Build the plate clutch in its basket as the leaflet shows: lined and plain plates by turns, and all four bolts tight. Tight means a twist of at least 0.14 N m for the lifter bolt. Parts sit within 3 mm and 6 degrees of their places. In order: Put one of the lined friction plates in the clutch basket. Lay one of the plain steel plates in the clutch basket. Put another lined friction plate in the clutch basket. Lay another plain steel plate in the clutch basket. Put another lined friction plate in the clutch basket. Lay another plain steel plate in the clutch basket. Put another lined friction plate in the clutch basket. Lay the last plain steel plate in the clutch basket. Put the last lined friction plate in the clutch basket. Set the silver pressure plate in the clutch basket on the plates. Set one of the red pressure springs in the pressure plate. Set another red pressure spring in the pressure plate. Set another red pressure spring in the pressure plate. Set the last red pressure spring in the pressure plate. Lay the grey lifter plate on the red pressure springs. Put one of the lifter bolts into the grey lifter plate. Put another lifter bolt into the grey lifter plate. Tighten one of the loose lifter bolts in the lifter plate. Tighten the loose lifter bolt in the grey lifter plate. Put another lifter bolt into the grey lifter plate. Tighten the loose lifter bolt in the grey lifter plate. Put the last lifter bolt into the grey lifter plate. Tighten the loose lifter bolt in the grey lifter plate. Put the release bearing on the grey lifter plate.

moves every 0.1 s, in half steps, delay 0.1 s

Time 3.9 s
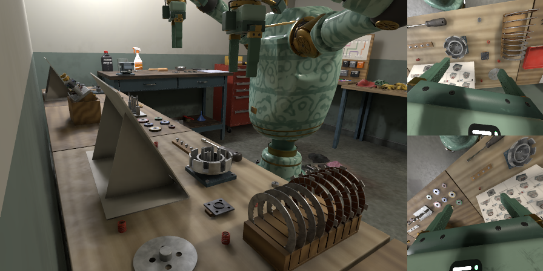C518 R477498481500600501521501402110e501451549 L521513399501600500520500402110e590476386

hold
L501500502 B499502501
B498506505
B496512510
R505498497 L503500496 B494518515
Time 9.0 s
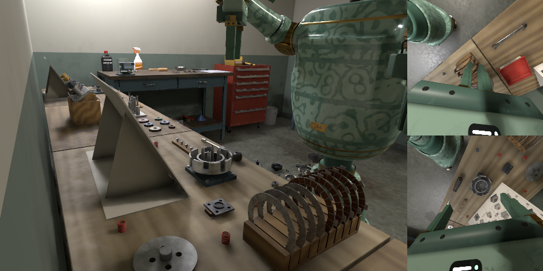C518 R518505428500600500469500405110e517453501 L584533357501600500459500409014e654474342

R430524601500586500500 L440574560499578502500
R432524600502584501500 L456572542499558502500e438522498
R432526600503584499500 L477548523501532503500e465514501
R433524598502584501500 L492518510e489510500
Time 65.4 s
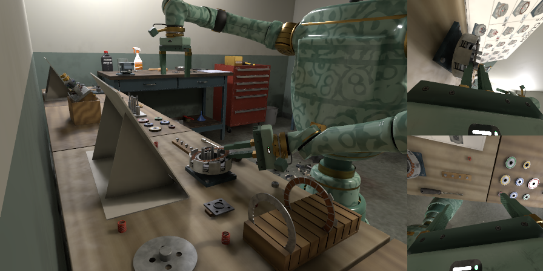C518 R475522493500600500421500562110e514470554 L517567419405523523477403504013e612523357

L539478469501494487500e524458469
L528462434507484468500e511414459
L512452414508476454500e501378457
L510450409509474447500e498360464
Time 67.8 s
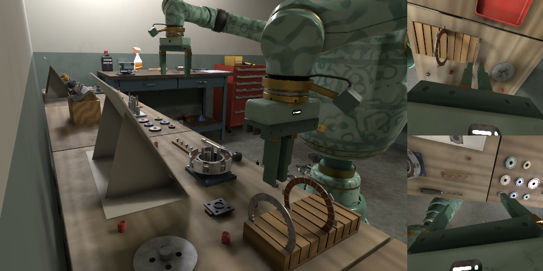C518 R475522493500600500421500562110e514470554 L530550345500600500415500448013e600477355

L502518501
L502536501
L503546499
L501542498
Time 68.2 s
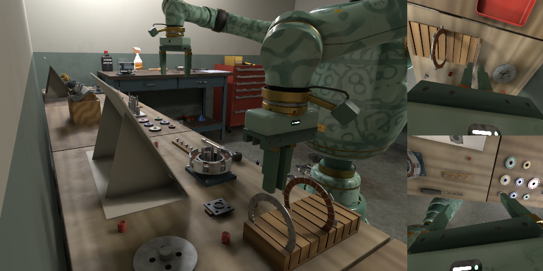C518 R475522493500600500421500562110e514470554 L530555345500600500415500448013e600479355

L500528500
hold
hold
hold
hold
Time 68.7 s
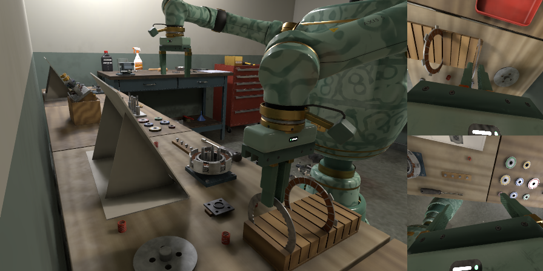C518 R475522493500600500421500562110e514470554 L530560345500600500415500448013e599482355

L502498501500500500487
hold
hold
hold
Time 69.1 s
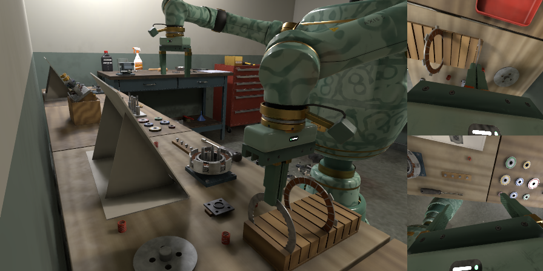C518 R474522493500600500421500562110e514470554 L530560345500600500415500448001e599482355

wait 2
L486464524
L472432547
L463414563498502504500
L468422567497504507500
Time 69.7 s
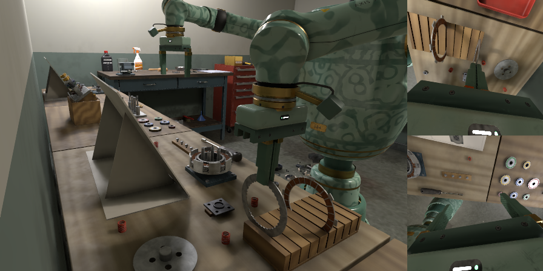C518 R474522493500600500421500562110e514470554 L527551351500600500415500448001e598479357

L475442576493512523500
L484462584490518539500
L494478588490522550500
L497488590488524554500
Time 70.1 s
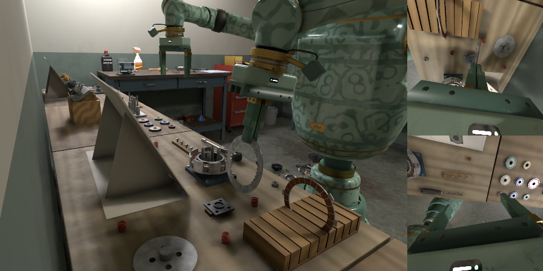C518 R474522493500600500421500562110e514470553 L522540368479598495412479457001e601469356

L496496587488524554500
Re500498500 L494500586489524552500e529526477
L495508585489524552500
L494516586488524554500
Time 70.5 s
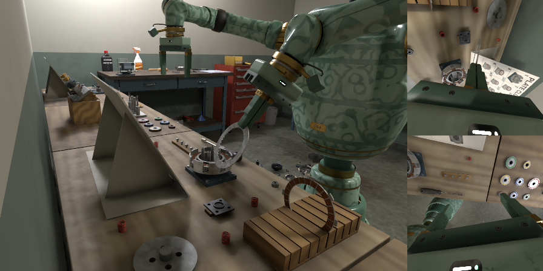C518 R474522493500600500421500562110e514469554 L522540386443582495421444474001e610470351

L492528588488524554500
L488538586488524554500
L485550583488524554500
L486558581487524551500
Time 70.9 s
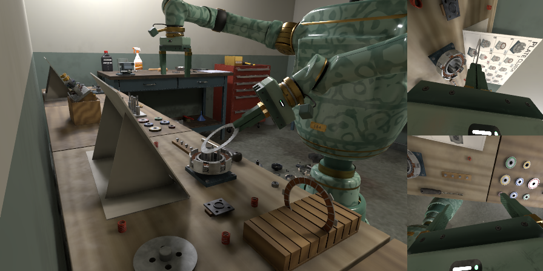C518 R474522493500600500421500562110e514469553 L520546404416555503445417491001e609488349

L486564581487522551500
L486562574489520547500e493618543
L493542547494514530500
L500518520
